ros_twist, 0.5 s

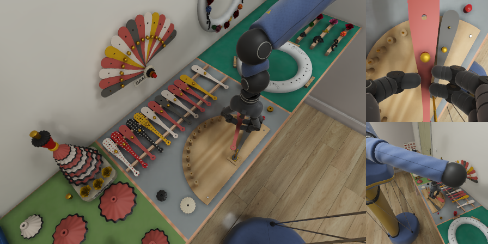R 533 -243 872, 1 -1 -100, -94 -34 -1, 14, tips 0 -21 158, 15 16 160, -15 14 160. Base. Camera 377 166 1590, 40 -32 -86, -72 -69 -8

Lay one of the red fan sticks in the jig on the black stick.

twist: {linear: {x: -0.033, y: -0.014, z: 0.002}, angular: {x: 0.00, y: 0.00, z: 0.00}}
gripper: {position: 0.000}
thumb: {thumb_x: 0.000, thumb_y: -0.001, thumb_z: 0.002}
index: {index_x: 0.000, index_y: -0.002, index_z: -0.001}
middle: {middle_x: 0.000, middle_y: 0.000, middle_z: 0.000}
cmd_vel: {linear: {x: 0.000, y: 0.000}, angular: {z: 0.000}}
